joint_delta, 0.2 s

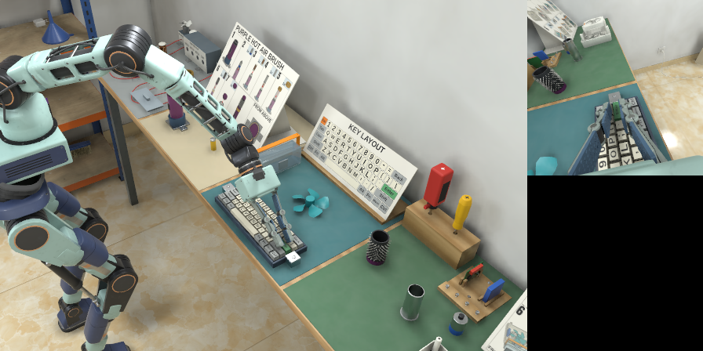R joints 48 64 11 80 81 -43 128, 462 -590 834, -1 -77 -63, -100 1 1, 18. Torso joints 367. Base. Camera -103 -1329 1838, 43 63 -65, 83 -56 0

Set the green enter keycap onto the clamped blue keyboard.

R500500500500501500499507 B500500500
